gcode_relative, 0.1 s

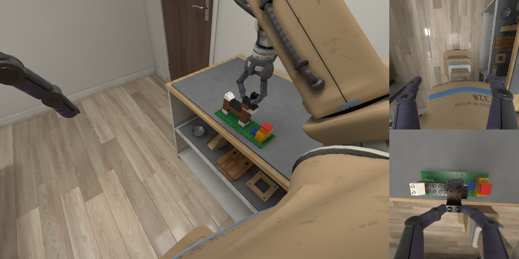R 336 -485 162, 1 2 -100, -100 -1 -1, 24, tips 0 -21 145, 0 20 145. L 278 51 400, 0 0 -100, 0 -100 0, 126, tips 0 75 146, 0 -74 147. Base. Head -38 48. Camera 88 -50 511, 53 -41 -74, -62 -79 0

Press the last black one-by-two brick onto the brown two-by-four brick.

T1 G91 G1 X0.0 Y0.1 Z-3.0 A0.0 B0.0 C0.0 S9.8
